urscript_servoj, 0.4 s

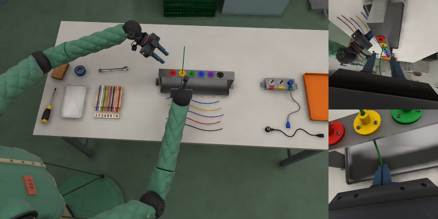R joints 37 9 -41 80 -143 65 -12, 902 92 823, 40 47 -79, 76 -65 0, 2. L joints 38 39 -32 95 77 -65 -32, 884 221 999, 38 -66 -64, 87 50 0, 40. Torso joints 777. Camera 464 -369 2114, 21 30 -93, 80 -60 -1
servoj([0.6429, 0.1614, -0.7204, 1.4006, -2.4915, 1.1386, -0.2012]) # right
rq_move(251) # right
servoj([0.6637, 0.6810, -0.5580, 1.6646, 1.3441, -1.1290, -0.5641]) # left
rq_move(162) # left
set_torso([0.777])

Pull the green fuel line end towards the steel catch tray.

servoj([0.6442, 0.1608, -0.7208, 1.3994, -2.4915, 1.1402, -0.2008]) # right
rq_move(188) # right
